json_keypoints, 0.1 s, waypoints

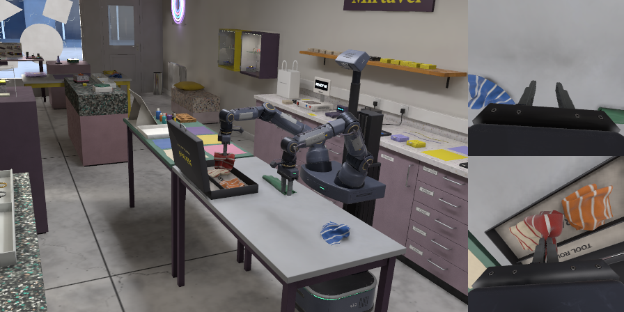R 623 -292 1007, -2 -7 -100, 38 92 -8, 3. L 578 303 992, 0 0 -100, 0 -100 0, 40. Base. Camera 1677 1952 1774, -42 -85 -30, -90 43 4
{"right": {"points": [624.6, -283.2, 1126.7, 618.1, -302.9, 1007.9, 627.1, -281.5, 1006.1]}, "left": {"points": [578.0, 303.5, 1111.9, 578.1, 273.4, 991.9, 578.0, 333.4, 991.9]}, "base": [0.0, 0.0, 0.000]}

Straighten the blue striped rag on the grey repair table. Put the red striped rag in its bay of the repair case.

{"right": {"points": [630.1, -306.3, 1123.4, 627.3, -330.2, 1005.3, 630.7, -309.5, 1002.9]}, "left": {"points": [577.2, 303.3, 1112.3, 577.1, 273.7, 992.2, 577.4, 333.8, 992.4]}, "base": [0.5, -0.6, 0.000]}
